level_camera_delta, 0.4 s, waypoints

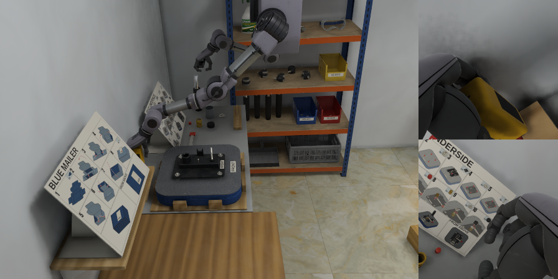R -93 807 2083, 0 100 0, -100 0 4, 11, tips 15 28 108, 22 64 110, 5 43 74, -11 40 66, -27 38 59. L -412 966 1463, 0 100 0, 100 0 0, 60, tips 15 -10 124, 24 -84 126, 5 -84 125, -14 -85 122, -36 -85 109. Base. Camera 1143, -4 52 85, 100 7 0

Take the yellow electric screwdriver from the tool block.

R500500500500500500501t500500500i500500500m500500500r500500500l500500500 L500503500500500500496t500497500i500503500m500504500r500503500l501504500 B500500500
